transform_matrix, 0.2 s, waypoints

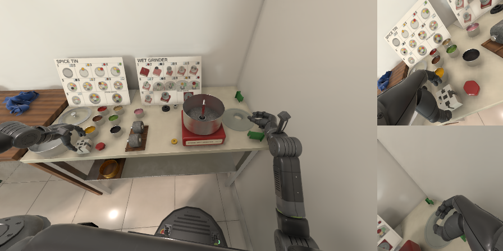R 553 -244 147, 72 58 -38, 62 -79 -4, 19, tips 15 30 124, 23 64 125, 6 64 125, -10 40 66, -21 39 59. L 363 586 68, 1 0 -100, -96 -28 0, 71, tips 15 -3 124, 23 -90 125, 7 -90 125, -10 -40 66, -22 -39 60. Base. Head 7 47. Camera 83 11 576, 66 8 -75, 12 -99 0
right matrix: 0.323 0.617 0.718 0.553 0.211 -0.786 0.581 -0.244 0.923 -0.036 -0.384 0.147; gripper: 0.019; thumb: 0.015 0.030 0.124; index: 0.023 0.064 0.125; middle: 0.006 0.064 0.125; ring: -0.010 0.040 0.066; little: -0.021 0.039 0.059
left matrix: 0.281 -0.960 0.006 0.363 -0.960 -0.281 -0.002 0.586 0.003 -0.005 -1.000 0.068; gripper: 0.071; thumb: 0.015 -0.003 0.124; index: 0.023 -0.090 0.125; middle: 0.007 -0.090 0.125; ring: -0.010 -0.040 0.066; little: -0.022 -0.039 0.060
base: 0.000 0.000 0.000
head: 0.120 0.819

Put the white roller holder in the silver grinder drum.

right matrix: 0.323 0.617 0.717 0.553 0.211 -0.786 0.581 -0.244 0.923 -0.036 -0.384 0.147; gripper: 0.020; thumb: 0.015 0.029 0.124; index: 0.023 0.064 0.124
left matrix: 0.282 -0.959 0.000 0.363 -0.959 -0.282 -0.003 0.586 0.003 0.001 -1.000 0.047; thumb: 0.015 -0.004 0.124; little: -0.021 -0.039 0.059
